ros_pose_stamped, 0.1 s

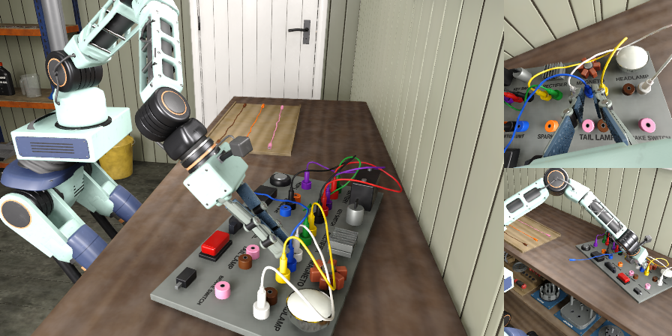R 594 -459 67, 67 -10 -73, -17 -99 -3, 19. Base. Camera 600 -1015 446, -8 91 -40, 100 9 0
pose: {position: {x: 0.5936, y: -0.4590, z: 0.0673}, orientation: {x: 0.927, y: -0.083, z: 0.365, w: 0.019}}
gripper: {position: 0.0186}
base: {forward: 0.0000, left: 0.0000, turn_left: 0.000}

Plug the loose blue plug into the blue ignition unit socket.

pose: {position: {x: 0.5817, y: -0.4512, z: 0.0957}, orientation: {x: 0.931, y: -0.092, z: 0.353, w: 0.028}}
base: {forward: 0.0000, left: -0.0001, turn_left: 0.000}
